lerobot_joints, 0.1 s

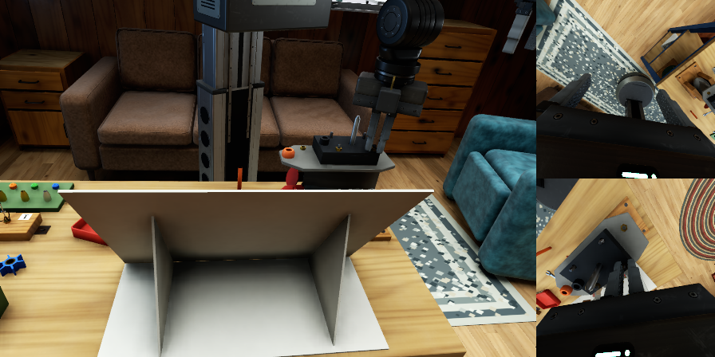R joints 108 9 -128 86 -56 20 -136, 577 -128 211, 0 0 -100, 84 54 0, 9. L joints 123 22 -129 78 -71 35 141, 608 280 369, 0 0 -100, 0 -100 0, 110. Torso joints 813. Base. Camera 899 -651 484, -64 55 -54, 60 79 8
{"right_j1.pos": 108.3, "right_j2.pos": 8.5, "right_j3.pos": -128.5, "right_j4.pos": 85.8, "right_j5.pos": -55.6, "right_j6.pos": 20.4, "right_j7.pos": -135.6, "right_grip.pos": 8, "left_j1.pos": 123.1, "left_j2.pos": 22.1, "left_j3.pos": -129.5, "left_j4.pos": 78.0, "left_j5.pos": -71.5, "left_j6.pos": 34.9, "left_j7.pos": 140.8, "left_grip.pos": 100, "t1.pos": 813.3, "forward.pos": 0.0, "left.pos": 0.0, "turn_left.pos": 0.0}

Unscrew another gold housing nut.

{"right_j1.pos": 109.3, "right_j2.pos": 7.9, "right_j3.pos": -130.7, "right_j4.pos": 86.2, "right_j5.pos": -53.1, "right_j6.pos": 21.3, "right_j7.pos": -148.0, "right_grip.pos": 22, "left_j1.pos": 123.0, "left_j2.pos": 22.1, "left_j3.pos": -129.5, "left_j4.pos": 77.9, "left_j5.pos": -71.5, "left_j6.pos": 35.0, "left_j7.pos": 140.8, "left_grip.pos": 100, "t1.pos": 813.3, "forward.pos": 0.2, "left.pos": 0.0, "turn_left.pos": 0.0}
